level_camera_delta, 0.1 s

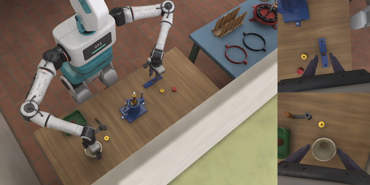R -205 1484 449, 0 100 0, 60 0 -80, 120. L 165 1490 963, -1 100 0, -61 0 79, 49. Base. Camera 1546, 4 87 49, 100 -4 0

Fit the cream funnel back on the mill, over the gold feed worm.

R500500500500500500460 B500500500
